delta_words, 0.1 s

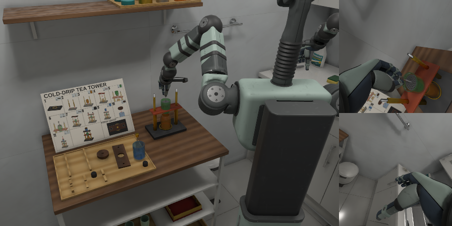R 612 451 1178, 0 100 0, 1 0 100, 81, tips 13 -10 103, 18 89 104, 3 90 105, -11 90 102. L -19 648 1261, -5 100 6, 24 7 -97, 5, tips 14 -32 104, 21 -51 105, 6 -47 105, -9 -36 47. Base. Camera 879, 0 52 85, 100 0 0

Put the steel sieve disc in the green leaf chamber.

R right 0 L down 13 tipaway 0 close 5t501485494i498510496m499507497r500500500 B500500500
